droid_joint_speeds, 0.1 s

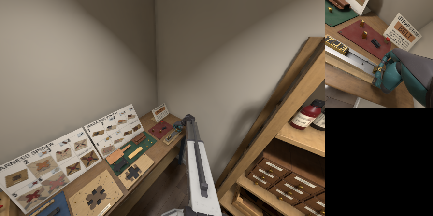R joints 26 82 182 31 -64 -60, 720 -227 833, -6 1 -100, 90 42 -4, 0, tips 17 34 104, 20 60 104, 7 33 70, -8 28 64, -17 31 56. Torso joints 630. Base. Camera 38 143 1628, 79 -25 -56, -30 -95 0

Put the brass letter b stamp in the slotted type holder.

[-0.09, -0.02, -0.094, 0.01, 0.02, 0.09, 1.00, 0.000, 0.000, 0.000, 0.000, 0.000, 0.000, 0.000, 0.000, 0.000, 0.000, 0.000, 0.000, 0.000, 0.000, 0.000, 0.000, 0.000, 0.000, 0.00]
